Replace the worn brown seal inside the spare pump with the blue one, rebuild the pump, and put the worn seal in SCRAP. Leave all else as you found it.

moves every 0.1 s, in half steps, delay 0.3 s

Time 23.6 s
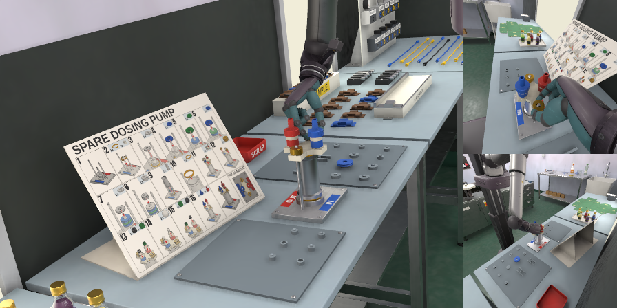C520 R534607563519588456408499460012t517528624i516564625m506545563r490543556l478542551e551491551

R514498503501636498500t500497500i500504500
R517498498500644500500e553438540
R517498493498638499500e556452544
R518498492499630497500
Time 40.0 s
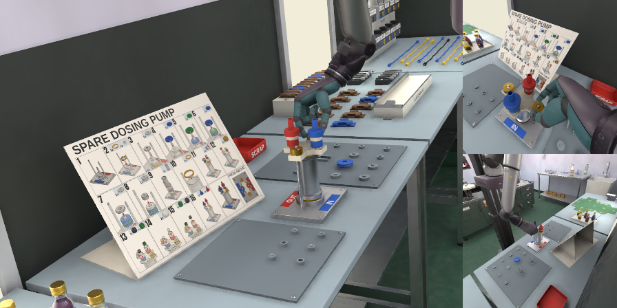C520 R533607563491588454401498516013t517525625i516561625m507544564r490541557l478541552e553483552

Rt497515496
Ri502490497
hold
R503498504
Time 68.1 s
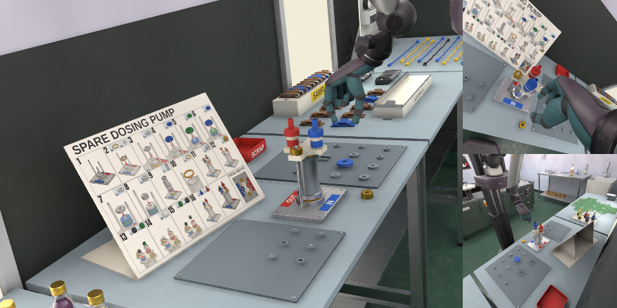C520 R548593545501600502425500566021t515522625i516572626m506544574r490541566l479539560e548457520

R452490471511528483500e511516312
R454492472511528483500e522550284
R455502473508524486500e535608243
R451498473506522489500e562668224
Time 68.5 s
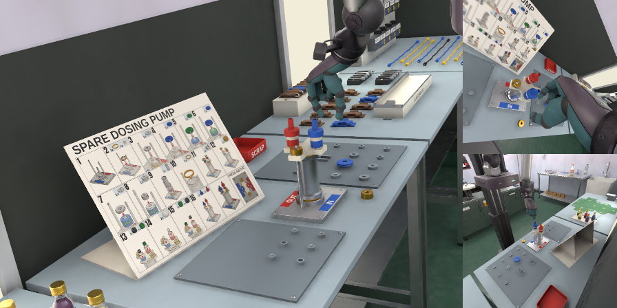C520 R540589539514599510440500580021t515522625i516572626m506544574r490541566l479539560e548453490

R448492478507520492500e578696258
R449486481510520490500e581690319
R454486484511520488500
R457492490510522485500
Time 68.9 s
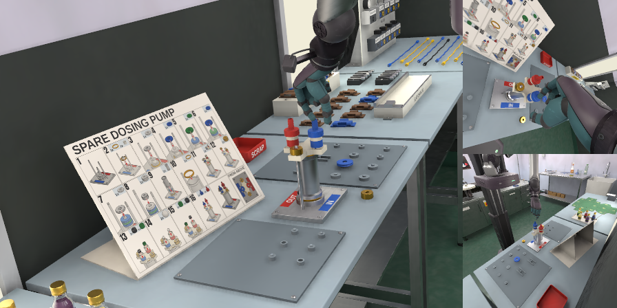C520 R533589536523597511451502587021t515522625i516572626m506544574r490541566l479539560e555474450

R453500499510530482500
R446510511510536478500
R442520527508540477500
R444528540506540476500
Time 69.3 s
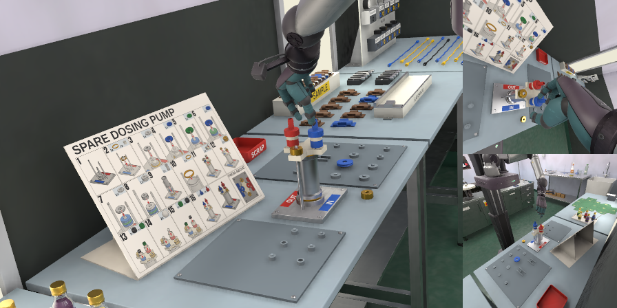C520 R526588534531594512462500593021t515522625i516572626m506544574r490541566l479539560e562497436

R453528545504536480500
R465524540504530484500
R481516526
R492508514500510496500
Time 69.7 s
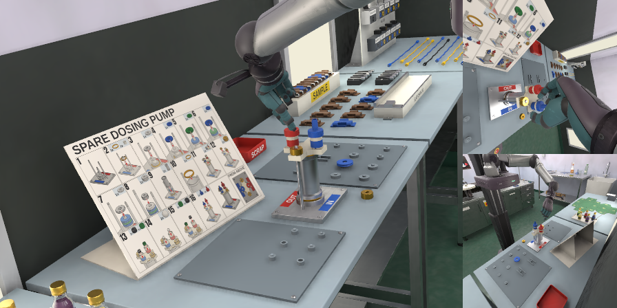C520 R516592538545589508483500599021t515522625i516572626m506544574r490541566l479539560e554511445

hold
hold
hold
hold
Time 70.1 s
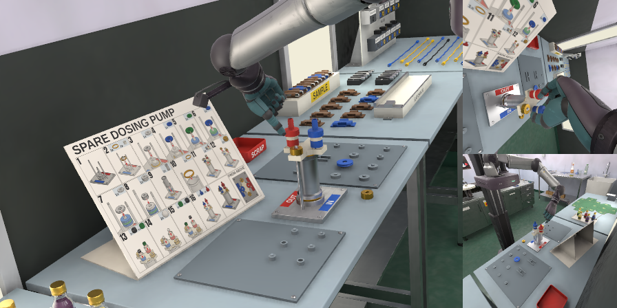C520 R514594542550587505491500600021t515522625i516572626m506544574r490541566l479539560e550514452

hold
R515518501
R526538503
R535556503
R537558504e514538496
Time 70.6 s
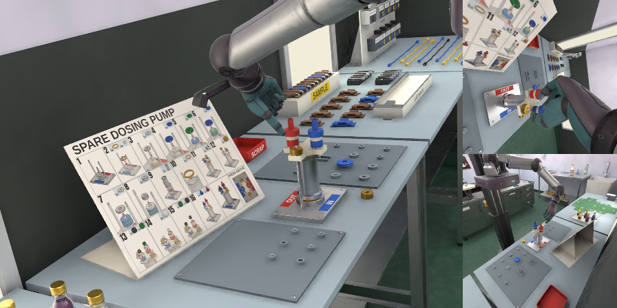C520 R514594542550587504491500600021t515522625i516572626m506544574r490541566l479539560e550514452

R532550504
R525536504t500506500i500494500
R517526502
R515520501t500506500i500493500
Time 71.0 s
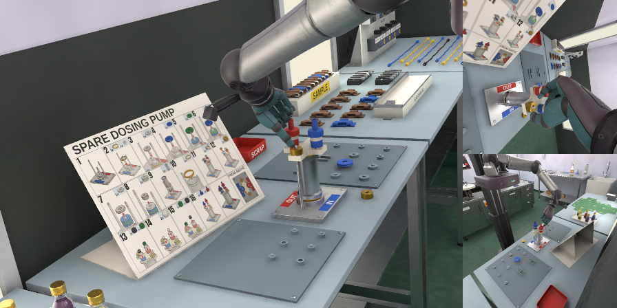C520 R519602542550587504491500600021t515522625i516572626m506544574r490541566l479539560e551518452

Rt500505499i500495499r500500499
Rt501509497i501490497m500500497r500500497l500500498
Rt501513496i502487495l501500497
Ri501487496m500500497r500500497
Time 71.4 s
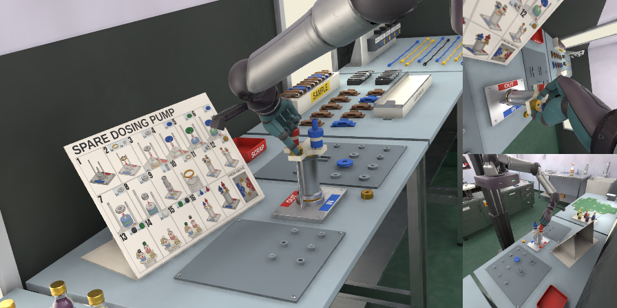C520 R521607542550587504491500600013t515528625i515567626m506544574r490541566l479539560e552522452

Rt500513497i501486496m500500497r500500497l501501497
Ri502486496m500500497r500500497
Rm500500497r500500497l500500498
Rm500500497r500500497l500500498
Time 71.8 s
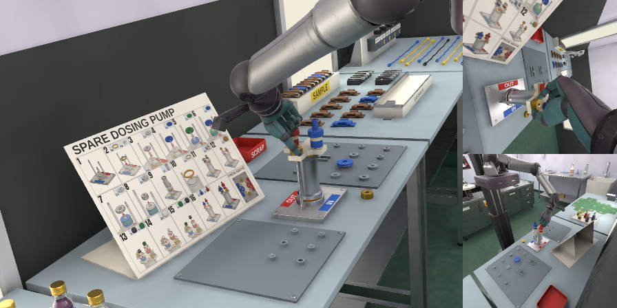C520 R521607542550587504491500600011t516529624i515566625m507544570r490541562l479539556e552522452

R504500500500494500500
R504500500500486500500m500500497r500501497l500501498
R505500496500460500500
R506502494499424502500m500500497l500501498
R509502491499396502500
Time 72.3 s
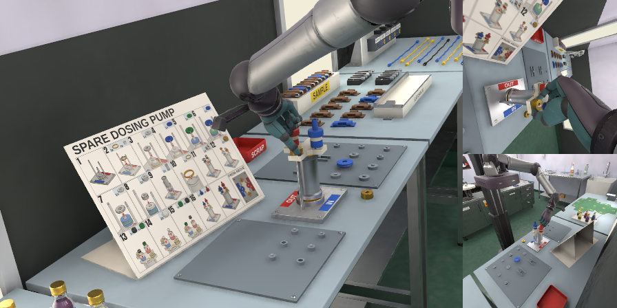C520 R521607542550587505490500599011t515529624i516566625m507544566r490540559l479540553e552522451

R511500492502390501500t501514496m500501498r499501499l500501499
R512500495503394499500
R514500499504402500500
R513498500503398499500e416348621
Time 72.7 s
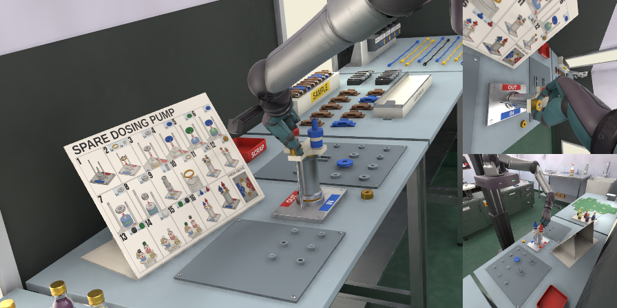C520 R521607542543587523452501588011t515529624i515565625m507544563r490541557l478541551e557514443

R513498498502392501500
R513500498499382502500
R513500498496368503500t496514496i501488497r500501500e436484654
R515502497495364502500e448524633
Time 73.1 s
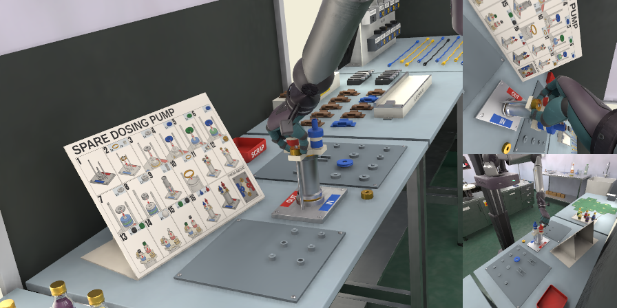C520 R522607542525586545412500548012t518528624i516565625m507545562r490542556l478542551e546492457

R515502497493392501500e464538599
R513502498493432501500t497510498i501492498e480532557
R505502498495480502500t500503499i500497499
R500500500497524501500t502498500i501500500
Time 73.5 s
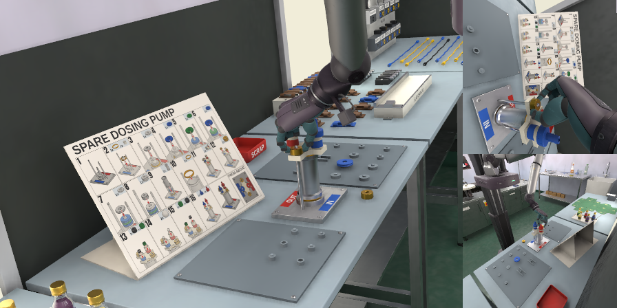C520 R522607542495585552401501488012t518528624i516564625m507545562r490543556l478542551e539490473

R493500501500574500500t503496500i501502500
R490500501500610500500
R493500501500620500500t501498500e540474397
R497500496497616501500
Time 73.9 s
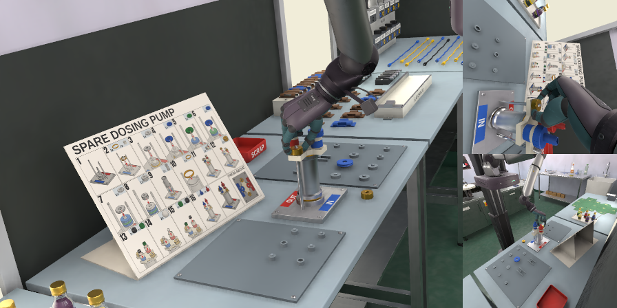C520 R522607542485587548405500470014t516526624i516566625m507545562r490543556l478542551e537490478

R499500497497608501500
R497502496497602501500
R493502492496596503500t499500500i499501500m500499505r500500503l500499501e599662351
R486500488496592503500t498500500i499502500m500498507r500498506l501498505e581654401
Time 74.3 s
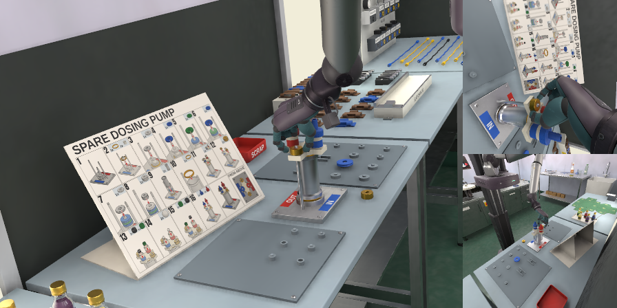C520 R522607543512586550403500524018t518523624i516567625m507545562r490543556l478542551e542487466

R487496495501598503500t497505500i499497500m499499511r500497509l501498508e538616468
R493494508502614501500r500498507e496588525
R498494512504616500500i500496500
R503494511503588499500i500497499
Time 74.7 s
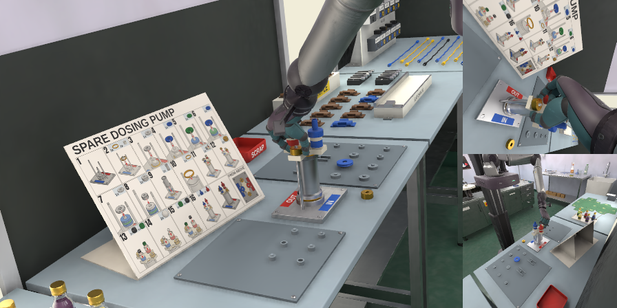C520 R522608542538587531435501576018t517523624i515569625m507543568r490541561l479540554e556511444

Rt501507498i501493498m500500498r500501498l500500499
R509498500501512498500t501508498i501492498m500500497r500500497l500500497
R509500496501480498500t501510498i501490498m500500497r500500497
R508500493500438500500t500511498i501490498m500500497r500500497l501501498
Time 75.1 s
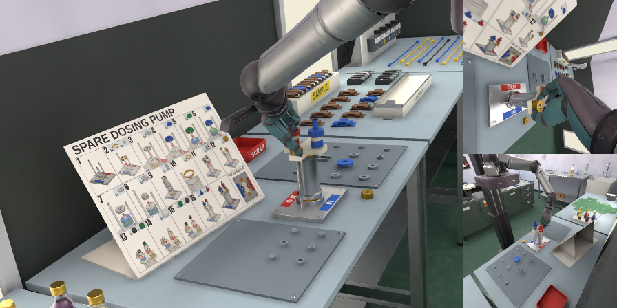C520 R521607543548587508485500599014t514526625i515566625m506543574r490540566l479539559e551519451

R509500491498404499500t500512497i501489497m500500497r500500497l501501498
R512500491498386499500t499513496i502487496m500500497r500500497l501501498e527432451
R513500493500386500500t499514496i502486496m500500497r500500497l500500498e487394500
R515498497504390500500m500500497r500501497l500500498
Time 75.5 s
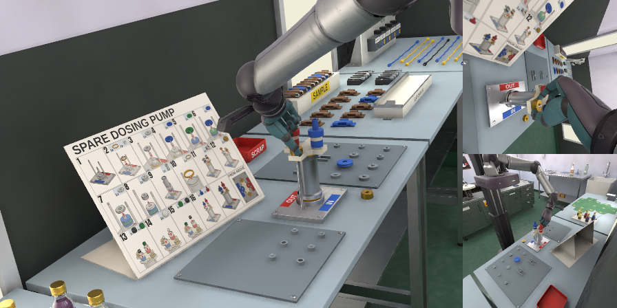C520 R521607542548587512477499597012t516527624i515565625m506543571r490540562l479540556e553518449

R516496500504392500500e423358613
R514496499504386500500m500500497r500501498l500501498e423388633
R512498495499378502500e432442636
R514498496496366503500e441496629
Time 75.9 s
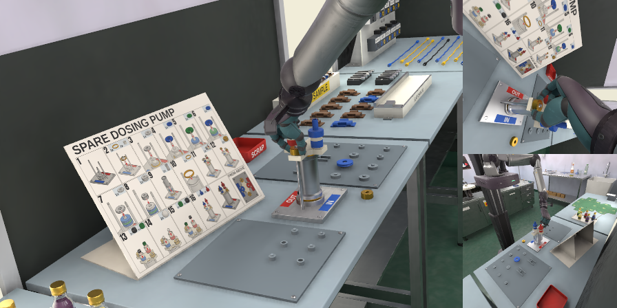C520 R522608542533587536426501567011t516528624i515565625m506543567r490541559l479540553e553503446

R516500495495364502500t495515496m500501499r500501499l500501499
R517500493493390501500
R515500494493430501500t496510498i502492498
R509500496496480500500t500503499i501497499l500499500
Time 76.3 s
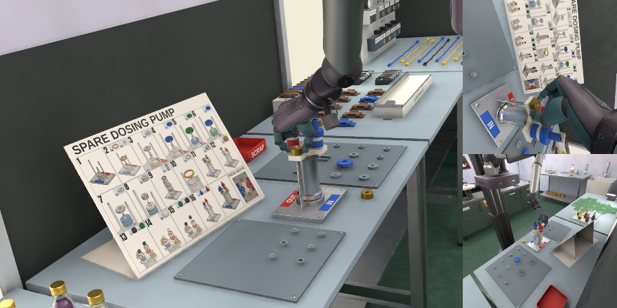C520 R522607543500585552400500499012t519527624i515563625m506543564r490541557l478541552e540492470

R501500498499524502500t501497500i500500499m500499501r500499501l500499501
R494500499501574503500t501495500i500501499e520460451
R491498500502610501500i500501500
R492498498500624500500t501497500
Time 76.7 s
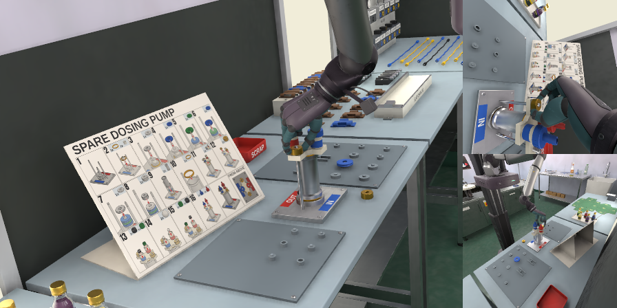C520 R523607542482587546407500463012t518528624i515566626m506544563r490542556l478542551e537495476

R497498494497620501500
R499500493497614501500
R496502491497606501500i500501500e590624351
R490502490496600503500t498501500i500502500m500500505r500499503l501499503e581640385
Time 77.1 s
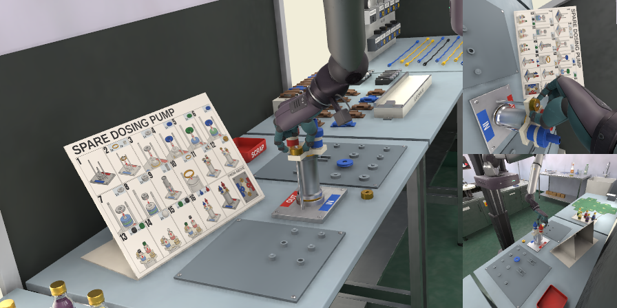C520 R522607544510586550402500520018t519522624i515567625m506543564r490541557l478541552e543489463

R489498494499600502500t496504500i500497500m500500510r500499509l501498508e549620443
R493496505502612501500e507592504
R497494510503624499500t498504500e472570551
R501494510503604499500t500504500i500501500e466548559
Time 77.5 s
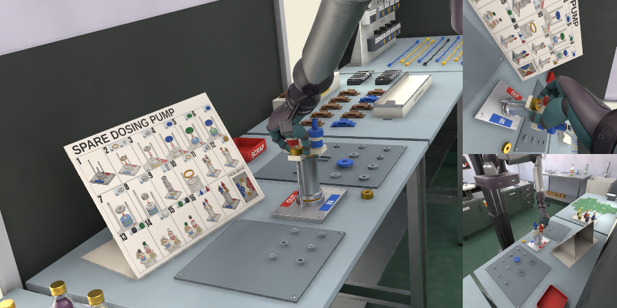C520 R522608542535587534430501571018t518523624i515568625m506543567r490540559l478540554e554507445

R506494506503566499500t500501500i500498500e473528545
R508496502501526498500t501507498i501492498m500500499r500500498l500500499
R508498498501496498500t501512497i501486496m500500497r500500497l501500497
R509500496498454499500m500500497
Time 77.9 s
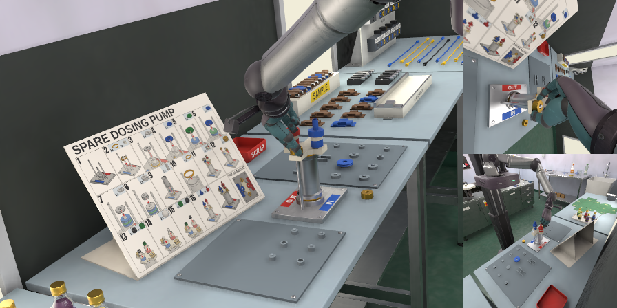C520 R521608542548587509482500598014t515526624i515567626m506543574r490540566l479539560e550516452

R509500491498414499500t500508498i501490497m500500497r500500497l501500497e540472440
R510500490500388500500t499510498i502489497m500500497r500500497e537446440
R514500492502380501500t499511497i502488497m500500497r500500497l500500498
R516498495503380499500t499512497i502487496m500500497r500500497l500500498
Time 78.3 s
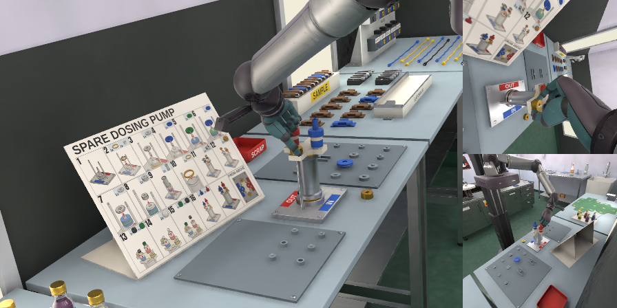C520 R521607542548587512476500597012t516527624i515565625m506543571r490540563l479539557e552514448

R517498498503380499500m500500497l500500498
R517496498503378499500m500500497r500501497l500501498e429398618
R515498497502374501500m500500497l500501498e432442629
R515498494499362502500
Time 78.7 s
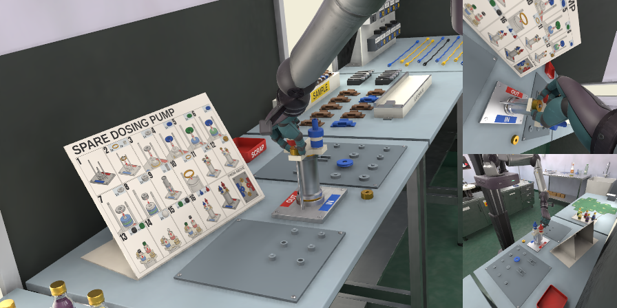C520 R522607542532587538423500564012t517527624i515564625m506543567r491540560l479539554e550498450

R516498495496362503500t496513496i502489497m500501498r499501499l500501499
R517500493493390501500
R515500494493426501500
Rt495512497m500501500r500501499l500501499
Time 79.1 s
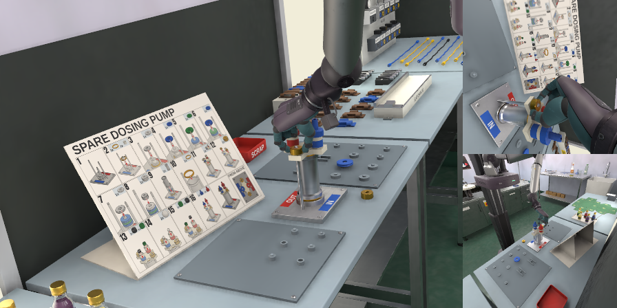C520 R522607543505585552400501509012t518526624i516563624m507543564r491541557l479540552e542492464

R508500498
hold
hold
R504498500500498500500
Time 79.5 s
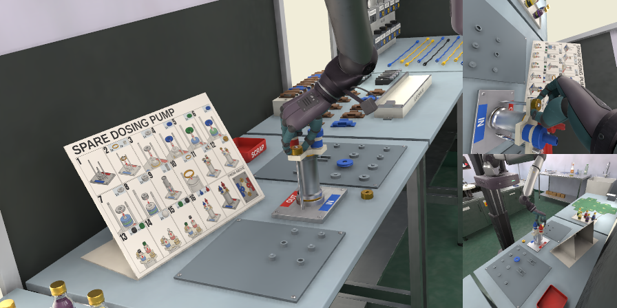C520 R522607542480587546408500460012t515528624i516565625m506545563r490542556l478542551e537498476

Rt500512497i502487496r500501500
hold
Rt500511497
R503498499500510500500t500505499i501494499
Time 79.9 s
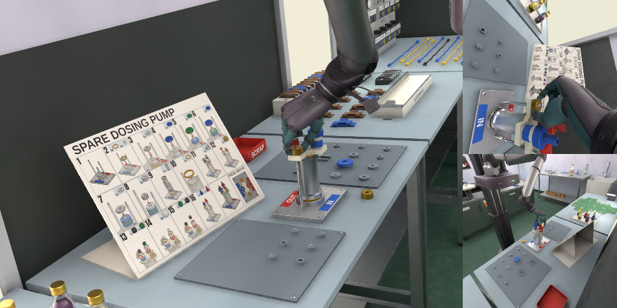C520 R523607542479587545409500458012t515528624i516565625m506545563r490543556l478542551e537498476

R501498498500526500500t500499500i500501500r500499500
R496498500500562500500t500498500i500502500
R490498501502600501500t500497500i500503500e528444431
R489498499502624501500e542454407
R495498497500626500500i500501500e552486387
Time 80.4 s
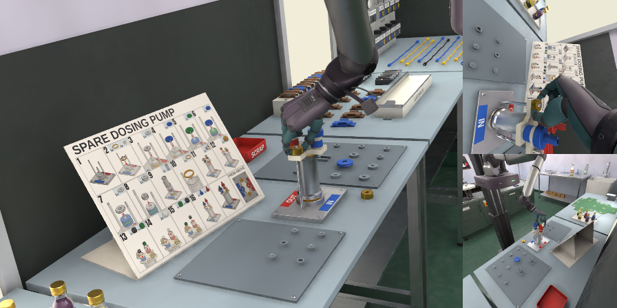C520 R522607542485587547405500470015t515526624i516567625m506545563r490542556l478542551e538495475

R498500495497620501500
R497502494496612500500
R493502492495608502500i500501500m500499503r500499502l500499502e586634372
R488500489496604503500i499500500m500498510r500497505l501497505e566632417
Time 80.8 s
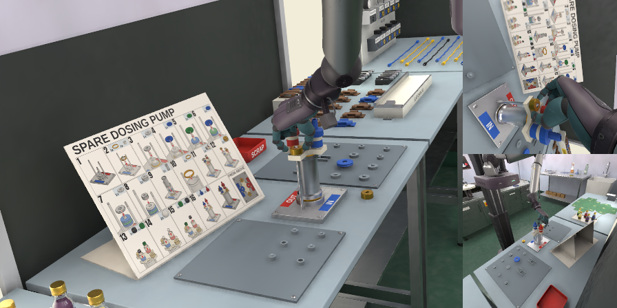C520 R522607544518586548407499536018t514524624i516568625m506545563r490542556l478542551e545491459

R489496496499610502500t500504500i499496500m500499511r500499510l501497508e525604479
R493494508503624499500
R499494511504612497500l500500504
R502494508504578497500t501501500
